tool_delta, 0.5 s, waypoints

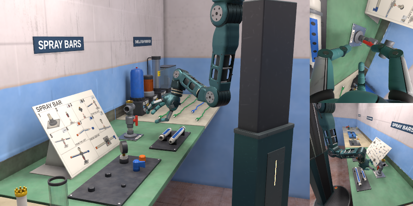R -13 378 1566, -77 63 13, -53 -74 42, 58, tips 0 -37 153, 32 18 152, -32 19 152. Base. Camera 504, 0 20 98, 100 1 0

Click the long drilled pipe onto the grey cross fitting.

R494480484514518440501t500500500i501500500m499500500
